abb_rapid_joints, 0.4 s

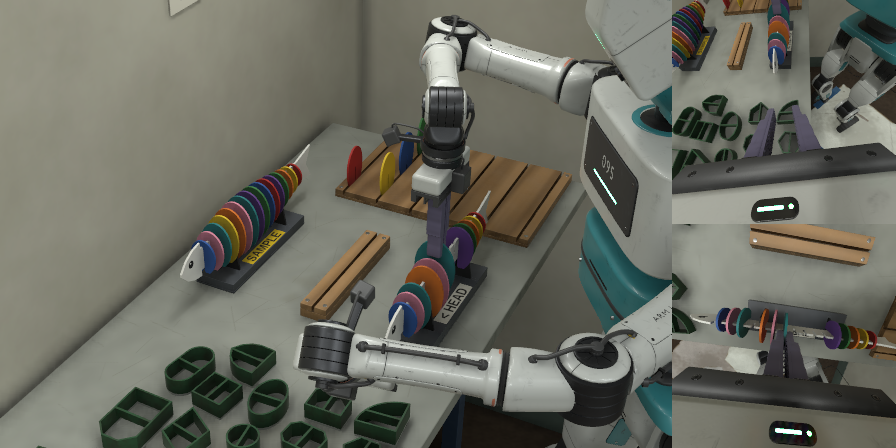R joints 96 42 -86 122 -82 95 -65, 361 -145 999, 0 0 -100, -57 -82 0, 3. L joints 87 38 -84 57 131 -95 -93, 522 171 1013, -29 -64 -71, -91 42 0, 30. Torso joints 380. Base. Camera 707 1312 2007, -10 -83 -54, -99 12 0
T_ROB_R: MoveAbsJ [95.9,42.4,-85.7,122.2,-82.0,94.7,-65.3], vmax, fine, tool0;
T_ROB_R: g_MoveTo 3.3;
T_ROB_L: MoveAbsJ [86.5,37.7,-84.5,56.8,130.7,-94.9,-93.0], vmax, fine, tool0;
T_ROB_L: g_MoveTo 29.9;
Set_torso [379.7];
Set_base [0.0,0.0,0.0];

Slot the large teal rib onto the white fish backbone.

T_ROB_R: MoveAbsJ [94.1,42.8,-88.3,122.8,-85.1,92.1,-65.3], vmax, fine, tool0;
T_ROB_R: g_MoveTo 0.3;
T_ROB_L: MoveAbsJ [86.6,37.6,-84.5,56.7,130.7,-94.9,-93.1], vmax, fine, tool0;
